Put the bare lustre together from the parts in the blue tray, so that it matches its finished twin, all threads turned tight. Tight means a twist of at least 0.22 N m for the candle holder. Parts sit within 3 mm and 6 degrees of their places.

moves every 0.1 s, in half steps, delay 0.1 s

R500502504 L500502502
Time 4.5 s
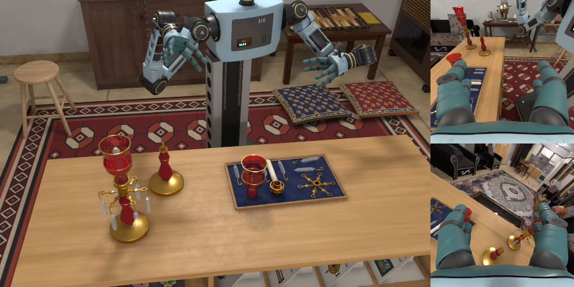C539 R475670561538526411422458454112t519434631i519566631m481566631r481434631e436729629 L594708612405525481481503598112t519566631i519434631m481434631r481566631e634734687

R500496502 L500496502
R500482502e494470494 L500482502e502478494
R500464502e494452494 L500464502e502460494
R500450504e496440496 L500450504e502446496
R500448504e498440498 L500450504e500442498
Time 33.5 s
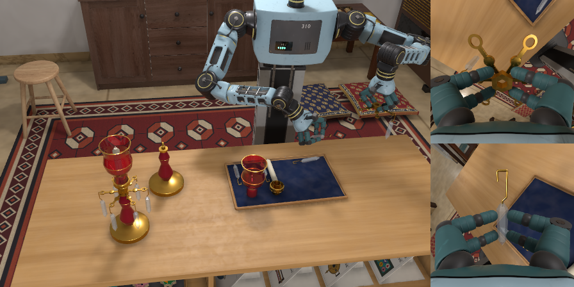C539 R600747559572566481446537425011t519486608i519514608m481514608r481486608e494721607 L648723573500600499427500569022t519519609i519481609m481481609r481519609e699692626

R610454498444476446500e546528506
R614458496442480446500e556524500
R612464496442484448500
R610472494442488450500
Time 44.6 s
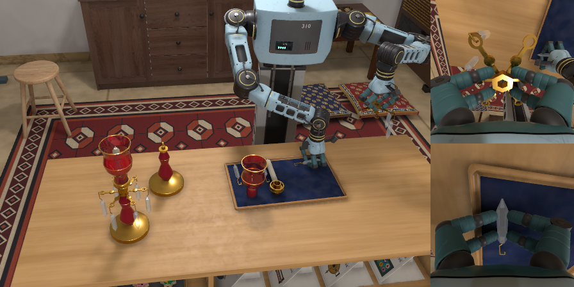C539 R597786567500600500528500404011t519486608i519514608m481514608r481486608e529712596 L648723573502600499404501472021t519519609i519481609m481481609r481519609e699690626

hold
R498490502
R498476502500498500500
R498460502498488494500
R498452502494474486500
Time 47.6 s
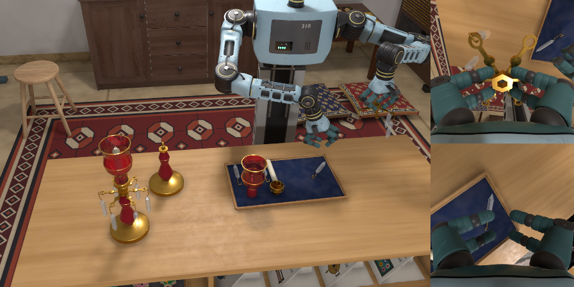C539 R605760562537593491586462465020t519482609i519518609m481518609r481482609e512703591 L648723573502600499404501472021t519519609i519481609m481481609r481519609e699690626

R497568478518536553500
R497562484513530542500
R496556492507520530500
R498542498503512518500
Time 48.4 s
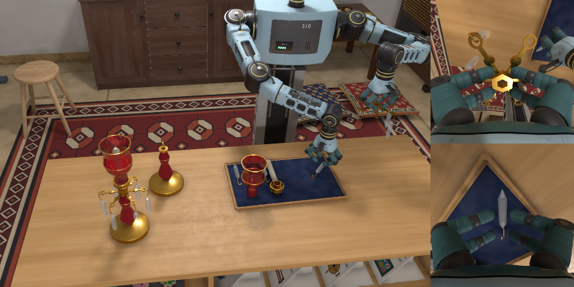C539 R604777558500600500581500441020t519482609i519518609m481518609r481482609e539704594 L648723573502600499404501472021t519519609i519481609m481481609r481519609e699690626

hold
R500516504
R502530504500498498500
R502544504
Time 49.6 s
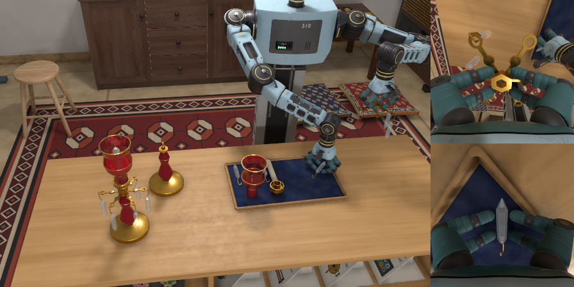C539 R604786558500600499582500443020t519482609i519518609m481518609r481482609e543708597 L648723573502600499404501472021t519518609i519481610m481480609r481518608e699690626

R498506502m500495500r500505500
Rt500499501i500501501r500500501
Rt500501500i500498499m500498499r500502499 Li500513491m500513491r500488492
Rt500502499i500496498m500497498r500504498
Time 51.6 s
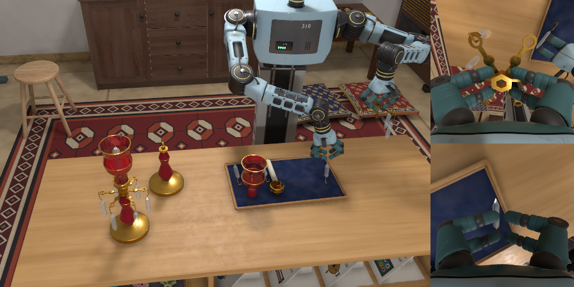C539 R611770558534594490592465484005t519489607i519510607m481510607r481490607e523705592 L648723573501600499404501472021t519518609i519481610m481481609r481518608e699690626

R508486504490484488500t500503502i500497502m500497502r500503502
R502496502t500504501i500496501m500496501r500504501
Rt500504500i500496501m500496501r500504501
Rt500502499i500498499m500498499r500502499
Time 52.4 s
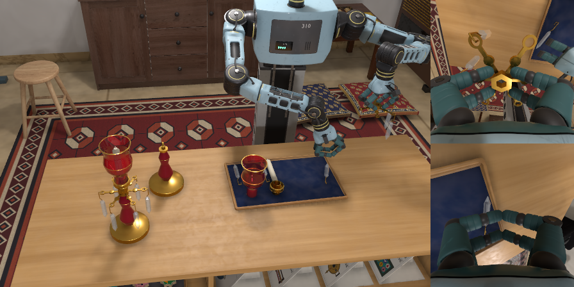C539 R612767559542590488590457496000t519494609i519507609m481506609r481493609e519705592 L648723573502600499404501472021t519518609i519481610m481481609r481518608e699690626

R498480500502502506500t500491500i500508500m500508500r500492500
R496486496507506516500t500489500i500511500m500511500r500489500
R494500492511512528500t500491500m500510500 Lt500493497i500514489m500514490r500489494
R490526486517516541500t500495500
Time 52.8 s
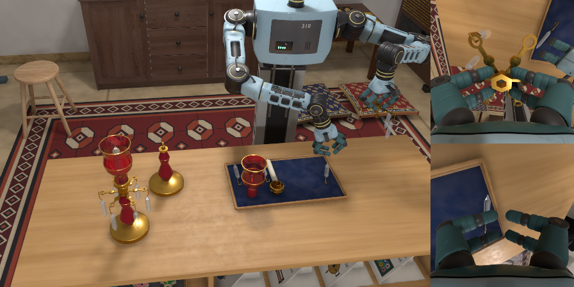C539 R612765558538592490592462494013t519485609i519514609m481514609r481486609e520704591 L648723573502600499404501472021t519518609i519481610m481481609r481518608e699690626

R489542480518520549500
R485546475518522551500
R485540475514520547500
R486540486509516534500 Lt500492495i500512491m500512492r500487492
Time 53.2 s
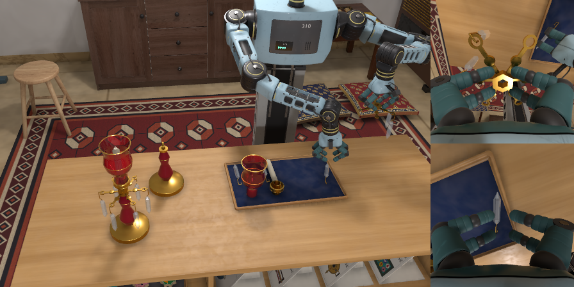C539 R610771554513599497597487481020t519482609i519518609m481518609r481482609e535702592 L648723573502600499404501472021t519519610i519482609m481482609r481519610e699690626

R490536494505510522500
R494528500
hold
hold
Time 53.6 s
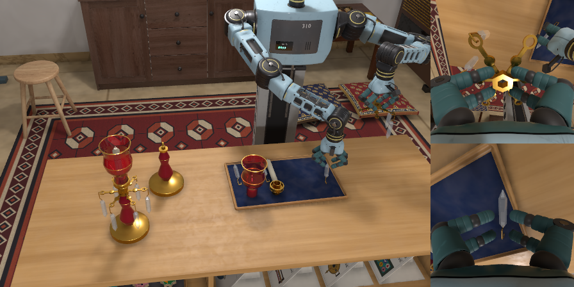C539 R609776553500600501597500476020t519482609i519518609m481518609r481482609e549702597 L648723573502600499404501472021t519519610i519482609m481481609r481519610e699690626

hold
hold
R500516504
R500520504
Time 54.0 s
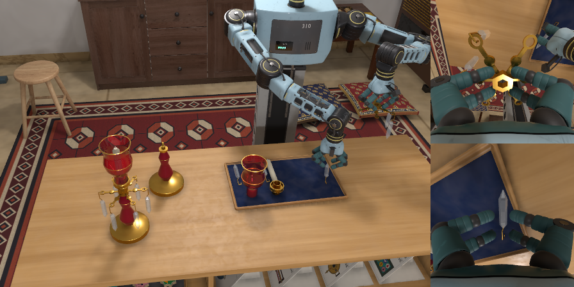C539 R609777553500600500597500476020t519482609i519518609m481518609r481482609e550702598 L648723573502600499404501472021t519519610i519482609m481481609r481519610e699690626

R500518504
hold
hold
hold
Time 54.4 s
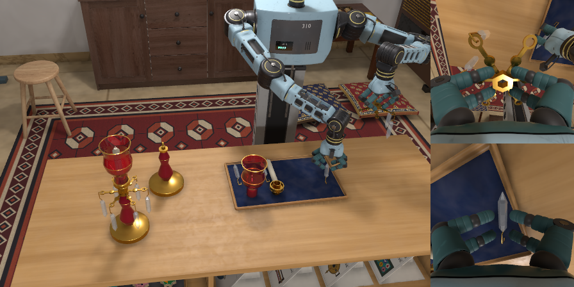C539 R609779553500600500597500476020t519482609i519518609m481518609r481482609e551703599 L648723573502600499404501472021t519519610i519482609m481481609r481519610e699690626

hold
R498506502 L498504502
R498516502e500508498 L498514502e498514496
R498526502e498520496 L498526502e498524496
R498528502e498524496 L498528502e498530496
R500520500 L498520502i500512492r500487491
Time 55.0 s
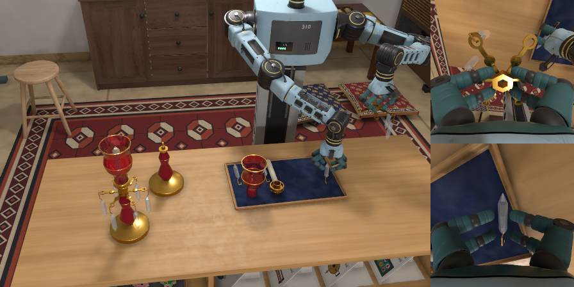C539 R609781553500600500597500476020t519482609i519518609m481518609r481482609e551704599 L648725573502600499404501472021t519519610i519482609m481481609r481519610e699692626

hold
hold
L498500504
hold
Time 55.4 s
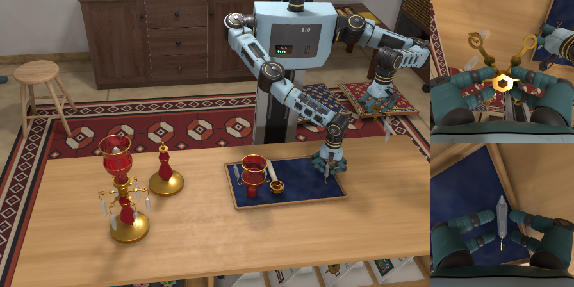C539 R609784553500600500597500476020t519482609i519518609m481518609r481482609e552707599 L648728573502600499404501472021t519519610i519482609m481481609r481519609e699694626

hold
hold
R492500504498498500500t500505500i500495500m500495500r500505500
R490500506
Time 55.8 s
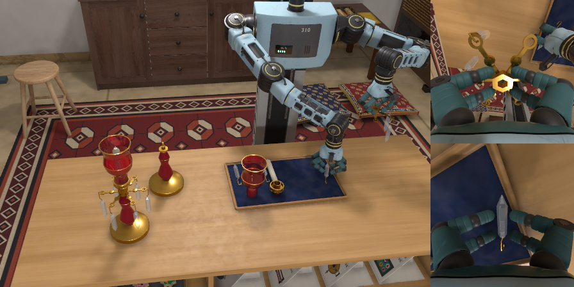C539 R609784553500600500597500476020t519482609i519518609m481518609r481482609e552707599 L648728573502600499404501472021t519519610i519482609m481481609r481519609e699694626

R488502504t500505500i500495500m500495500r500505500
R490508504t500505500i500495500m500495500r500505500 L498500502
R490510504t500505500i500495500m500495500r500505500
R488512506t500505500i500497500m500497500r500505500
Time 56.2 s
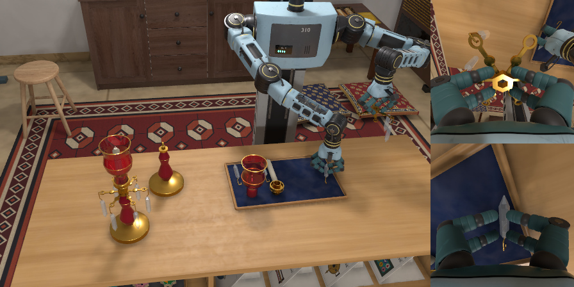C539 R608784553500600499597500477008t519488609i519512609m481513609r481488609e549707598 L648727573502600499404501472021t519519610i519482609m481481609r481519609e699694626

R484514505t500501500i500501500m500501500r500505500
R482518507t500501499i500498499m500498499r500502499
R484520505t500502498i500495497m500495497r500503497
R486520504i500494497
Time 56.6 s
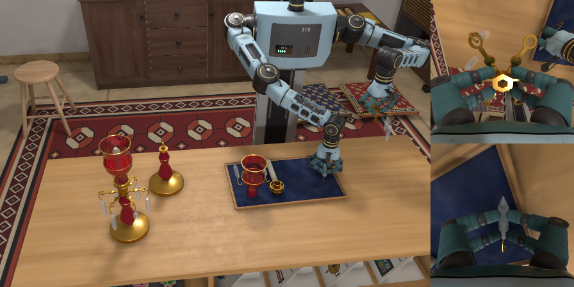C539 R606784554500600499597500477006t519491609i519513609m481513609r481491610e546708597 L648727573501600499404501472021t519519610i519482609m481481609r481519609e699694626

Lt500491494m500511493r500487490
hold
hold
hold
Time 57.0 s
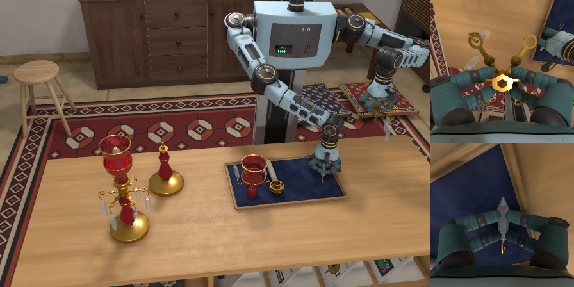C539 R606785554500600499597500477005t519491608i519512608m481512608r481491608e545708597 L648728573501600499404501472021t519519609i519481609m481481609r481519609e699694626

R498502500500500500500
hold
hold
hold
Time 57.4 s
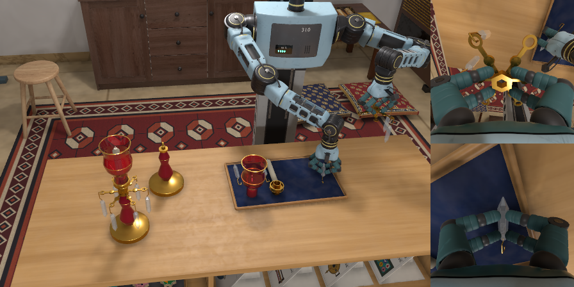C539 R606785554500600499597500477005t519491609i519512608m481512609r481491609e545708597 L648728573502600499404501472021t519519609i519481609m481481609r481519609e699694625

R498502502
hold
hold
R498502502
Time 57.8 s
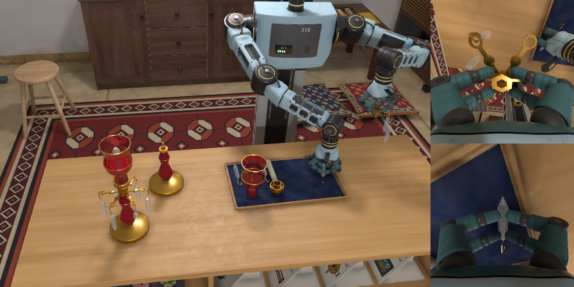C539 R606785554500600499597500477005t519490609i519512609m481512609r481490609e545708596 L648728573502600499404501472021t519519609i519481610m481481609r481519609e699694626

hold
hold
hold
hold
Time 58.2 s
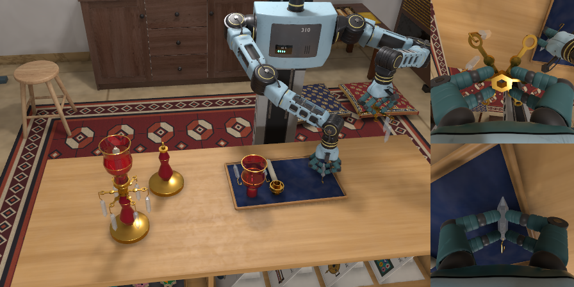C539 R606785554500600499597500477005t519490609i519512609m481512609r481490609e545708596 L648727573502600499404501472021t519519609i519481610m481481609r481519609e699694626

hold
Rt500501499i500497499m500497499r500502499
Rt500501500i500501500m500501500r500500501 Lm500513492r500488492
Rt500498500i500502500m500502500r500498500
R498502502t500496500i500505500m500505500r500495500
Rt500491500i500507500m500507500r500491500
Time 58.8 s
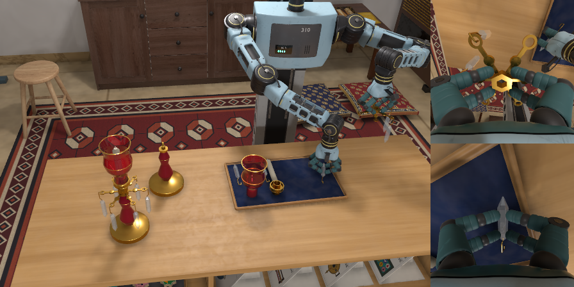C539 R606785554500600499597500477007t519489609i519513609m481513609r481489609e545708596 L648727573502600499404501472021t519519609i519481610m481481609r481519609e699694626

Ri500507500m500507500
Rt500496500i500503500m500503500r500496500
hold
R496506502i500499500m500499500
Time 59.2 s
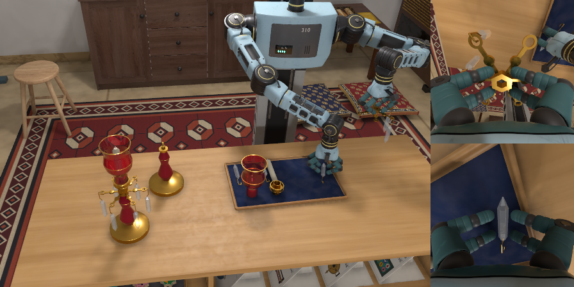C539 R606785554500600499597500477021t519482609i519519609m481519609r481482610e545708596 L648728573502600499404501472021t519519609i519481610m481481609r481519609e699694626

R490516504
R488522504
hold
hold
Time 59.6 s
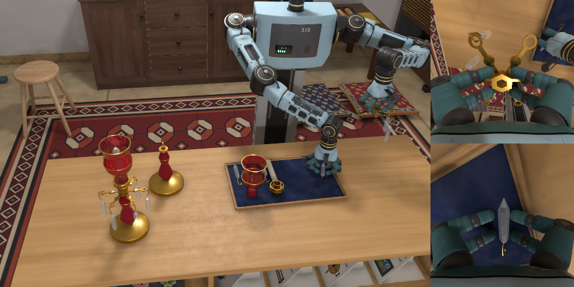C539 R605786555500600499597500477020t519482609i519518609m481518609r481482609e545709596 L648727573502600499404501472021t519519609i519481610m481481609r481519609e699694626

Rt500504501i500496501m500495501r500505501
hold
Rt500504501i500496501m500496501
Ri500501501m500501501r500500501
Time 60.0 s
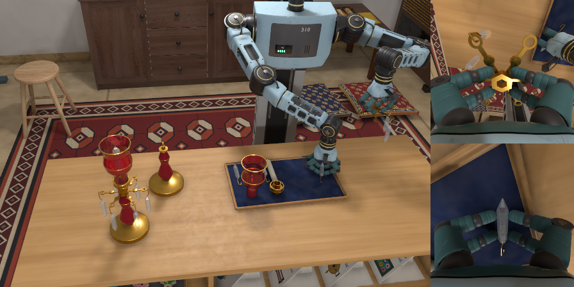C539 R604786555500600499597500477013t519486609i519515608m481515609r481486609e544709596 L648727573502600499404501472021t519519609i519481610m481481609r481519609e699694626

Rt500500499i500498499m500498498r500502498
Rt500501499i500497498m500496498r500504498 Lt500493496i500513490m500513491
Rm500496498
Rr500503499
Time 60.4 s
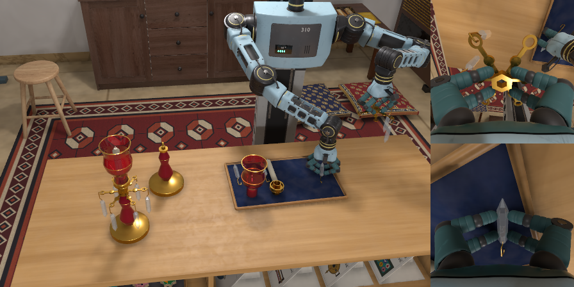C539 R604787555500600499597500477012t519486608i519515608m481514608r481487608e544709596 L648728573502600499404501472021t519519609i519481609m481481609r481519609e699694626

hold
hold
R496502502 L498500500500504500500
R496494502 L500500500500508500500
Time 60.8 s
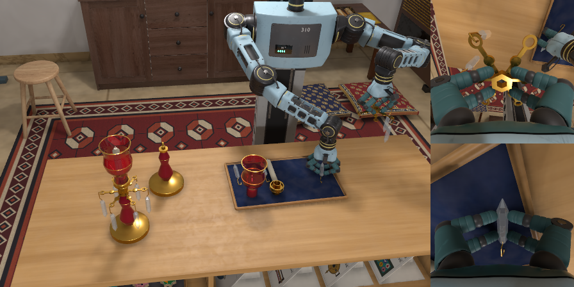C539 R604787555500600499597500477012t519486608i519515607m481514608r481487608e544709596 L648727573502600499404501472021t519519609i519481609m481481609r481519609e699694626

R496478502 L500500502500514500500
R498462502498498500500 L498500502500520500500
R502456504488488502500 L498500504500526500500
R504458508478478503500 L498500504500530500500
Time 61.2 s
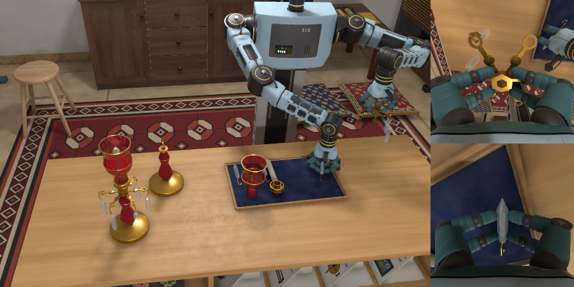C539 R604783555500600499597500477012t519486608i519514608m481514608r481486609e542708595 L648728573501600499402501480021t519519609i519481609m481481609r481519609e699694626

R506462510470468505500 L498500502500536500500
R508466512466466505500 L498500502500540500500
R510466514464464503500 L498500502500546498500
R509468516464464501500 L498500502500548498500
